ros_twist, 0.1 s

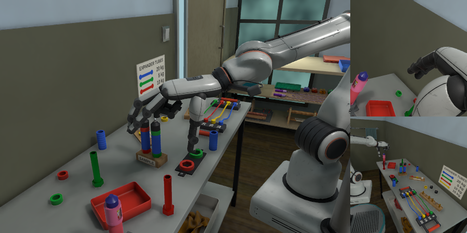R 339 413 252, 24 35 -91, 64 64 42, 136, tips 21 -16 175, 34 148 177, 9 149 178, -14 57 94, -30 55 85. Base. Camera -74 828 567, 61 -68 -41, -75 -66 -1

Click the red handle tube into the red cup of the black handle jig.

twist: {linear: {x: 0.001, y: 0.003, z: -0.087}, angular: {x: 0.00, y: 0.00, z: 0.00}}
gripper: {position: 0.136}
thumb: {thumb_x: 0.000, thumb_y: 0.000, thumb_z: 0.000}
index: {index_x: 0.000, index_y: 0.000, index_z: 0.000}
middle: {middle_x: 0.000, middle_y: 0.000, middle_z: 0.000}
ring: {ring_x: 0.000, ring_y: 0.000, ring_z: 0.000}
little: {little_x: 0.000, little_y: 0.000, little_z: 0.000}
cmd_vel: {linear: {x: 0.000, y: 0.000}, angular: {z: 0.00}}
